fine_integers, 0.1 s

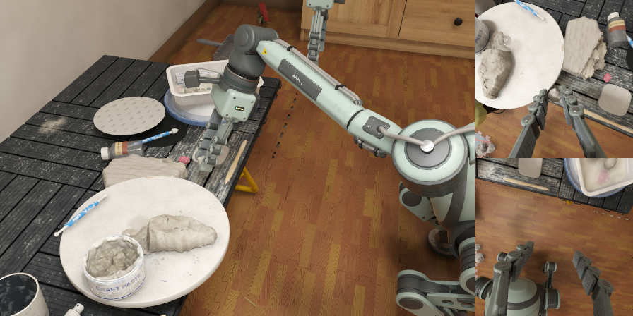R 573 -113 533, 0 0 -100, 0 -100 0, 75. L 731 171 427, 34 23 -91, 55 -83 0, 23. Camera 475 809 972, 23 -75 -63, -96 -28 -1
57309,-11339,53252,31408,-4,1,7545,73064,17140,42699,-28326,-8550,-6013,2291

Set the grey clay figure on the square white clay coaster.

57307,-11348,53222,31416,-2,3,3821,74143,13172,42455,-29144,-6481,-6190,2221
